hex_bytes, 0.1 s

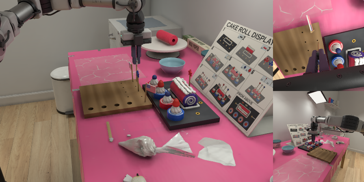R -6 385 1009, 0 100 0, 97 0 26, 6. Base. Camera 1280, -1 46 89, 100 1 0

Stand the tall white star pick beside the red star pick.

7698C1745800800800FFF800800800
